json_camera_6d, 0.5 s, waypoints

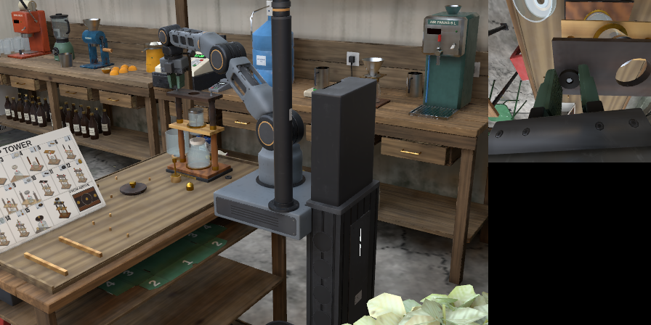R -256 -300 2238, 7 90 43, 90 13 -42, 25. Base. Camera 833, -4 -94 -34
{"arm": {"position": [-0.256, -0.300, 2.238], "rotation": [0.433, -0.413, 0.801, 0.898, 0.126, -0.421], "gripper": 0.025}, "base": [0.000, 0.000, 0.000]}

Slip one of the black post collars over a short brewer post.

{"arm": {"position": [-0.256, -0.293, 2.240], "rotation": [0.434, -0.413, 0.801, 0.898, 0.127, -0.421], "gripper": 0.021}, "base": [0.000, 0.000, 0.000]}
